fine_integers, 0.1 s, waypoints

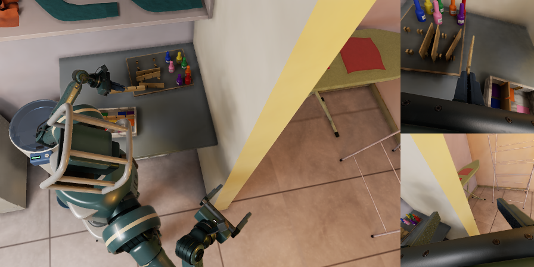R 353 -315 485, 91 24 -33, 24 -97 -5, 110. L 298 476 110, 73 -30 -62, -38 -93 0, 3. Base. Camera 105 -404 1433, 27 32 -91, 85 -53 6
35278,-31515,48482,-24147,-2490,-16965,11000,29762,47580,10963,26357,-5189,12778,308,0,0,0

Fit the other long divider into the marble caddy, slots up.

35301,-31540,48482,-24143,-2493,-16964,11000,21919,40302,10360,26377,-5028,12823,23,0,0,0
